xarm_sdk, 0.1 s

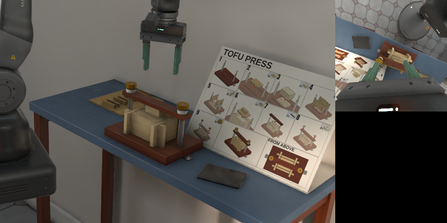R 458 -95 260, 0 0 -100, -74 67 0, 70. Camera -157 -1283 698, 44 81 -39, 89 -45 7
arm.set_servo_cartesian([457.8, -95.1, 260.4, -179.8, 0.1, -132.0])
arm.set_gripper_position(541)

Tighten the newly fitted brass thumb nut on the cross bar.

arm.set_servo_cartesian([456.1, -95.3, 262.2, -180.0, 0.0, -132.0])
